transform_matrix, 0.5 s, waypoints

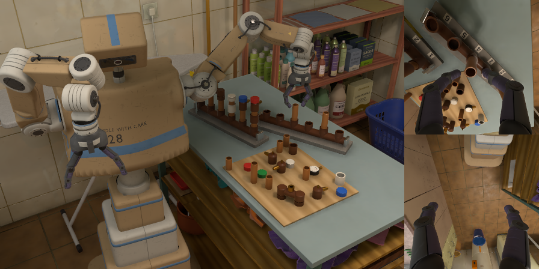R 383 -143 1116, 0 0 -100, 0 100 0, 126, tips 0 -74 146, 0 74 147. L -28 714 945, -1 -4 -100, 17 99 -4, 41, tips 0 29 146, 0 -29 146. Base. Camera 1363 -180 1826, -80 28 -53, 35 94 -4
right matrix: -1.000 -0.001 -0.002 0.383 -0.001 1.000 -0.002 -0.143 0.002 -0.002 -1.000 1.116; gripper: 0.126; thumb: 0.000 -0.074 0.146; index: 0.000 0.074 0.147
left matrix: -0.986 0.167 -0.008 -0.028 0.167 0.985 -0.037 0.714 0.002 -0.038 -0.999 0.945; gripper: 0.041; thumb: 0.000 0.029 0.146; index: 0.000 -0.029 0.146
base: 0.000 0.000 0.000

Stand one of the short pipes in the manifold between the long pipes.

right matrix: -1.000 -0.001 -0.002 0.383 -0.001 1.000 -0.001 -0.144 0.002 -0.001 -1.000 1.116
left matrix: -0.988 0.155 -0.007 0.043 0.155 0.987 -0.028 0.648 0.002 -0.029 -1.000 0.954
